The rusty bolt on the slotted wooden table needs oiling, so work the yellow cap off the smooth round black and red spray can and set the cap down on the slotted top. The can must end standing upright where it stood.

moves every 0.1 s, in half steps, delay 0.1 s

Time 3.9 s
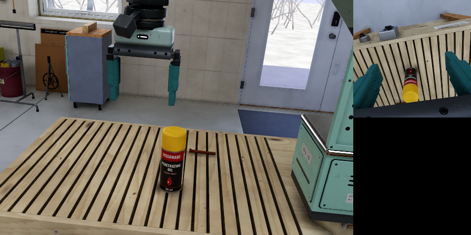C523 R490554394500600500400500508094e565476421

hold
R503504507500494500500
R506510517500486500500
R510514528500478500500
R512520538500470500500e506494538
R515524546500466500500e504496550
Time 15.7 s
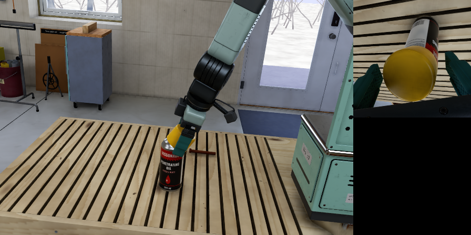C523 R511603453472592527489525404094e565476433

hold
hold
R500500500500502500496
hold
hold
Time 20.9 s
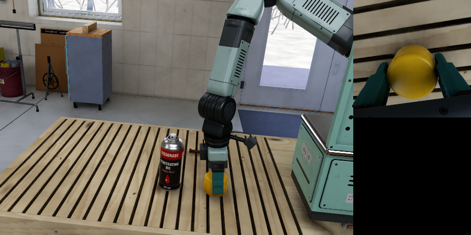C523 R539634449512599503495503400066e557500468

hold
hold
R500500500
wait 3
R500500500500500500512
hold
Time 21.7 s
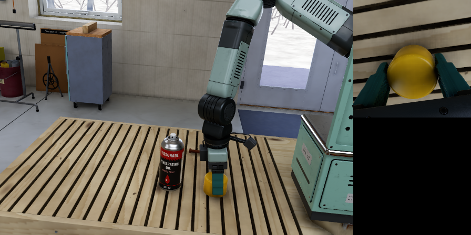C523 R540634449512599503495504400065e557500468

hold
hold
R500492500500500500516
R499470498
R499444498
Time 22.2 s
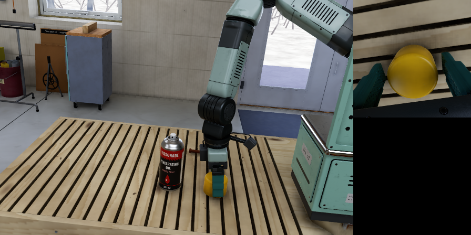C523 R540633449512599503495504400091e557500468

R500420500
R501410502
R501404502
R500402500
R500402500
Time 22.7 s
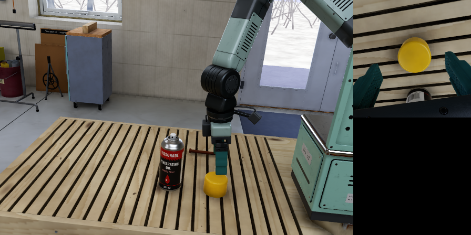C523 R539610449512599503495504400093e573481469

R500412500e560452501
R500430500
R500452500
R500478500
hold
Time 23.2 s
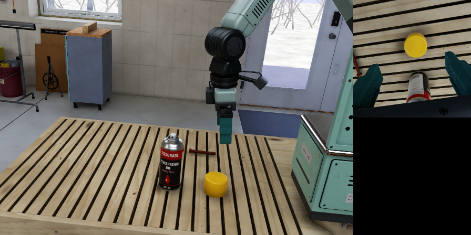C523 R539591449512599503495504400093e583473468

hold
hold
hold
hold
hold
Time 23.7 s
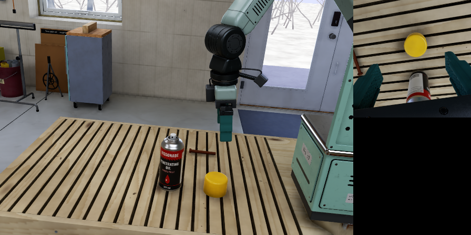C523 R539591449512599503495504400093e583473468

hold
hold
hold
hold
hold
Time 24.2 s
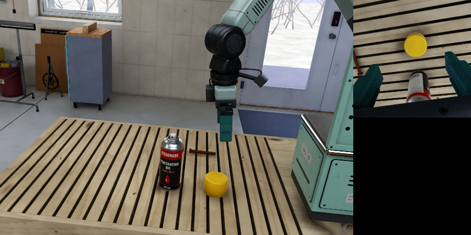C523 R539591449512599503495504400093e583473468

done
